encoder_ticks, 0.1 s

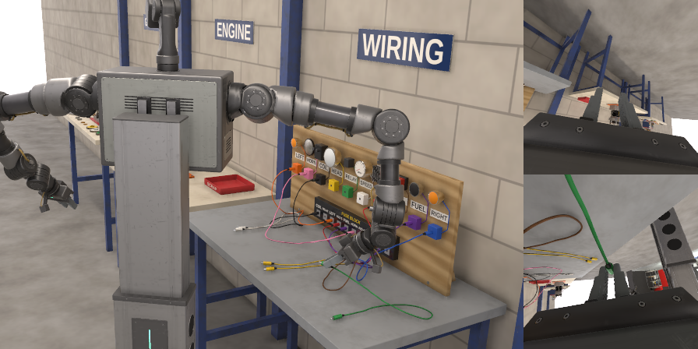R joints -19 87 -85 92 34 42 21, 77 -489 121, 26 73 -64, -95 30 -5, 12. L joints 19 84 -84 110 20 -14 70, 383 487 138, 69 -18 -71, 26 97 0, 30. Torso joints 936. Base. Camera -1596 -483 865, 95 12 -27, 13 -99 3
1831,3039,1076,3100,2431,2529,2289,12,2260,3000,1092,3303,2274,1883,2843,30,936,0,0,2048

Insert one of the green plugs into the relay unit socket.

1823,3047,1091,3153,2534,2464,2410,0,2260,3000,1091,3303,2274,1884,2843,30,936,0,0,2048
